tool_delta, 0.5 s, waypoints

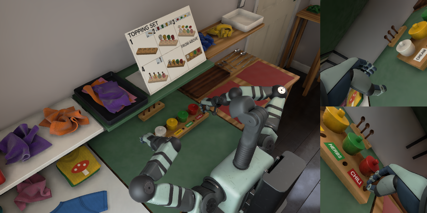R 249 1107 1137, -8 99 13, -72 -15 67, 0, tips 12 31 104, 18 40 103, 3 48 105, -11 40 103. L -62 1031 819, -15 97 20, 59 26 -77, 45, tips 13 -11 105, 18 -68 105, 3 -68 105, -10 -69 102. Base. Camera 1165, -1 69 73, 100 1 0

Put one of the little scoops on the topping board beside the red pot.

R499499498500500500499t500499500i500501500m500500500r500500500 L500500500500500500499t500501500i500500500m500499500r500500500 B500500500
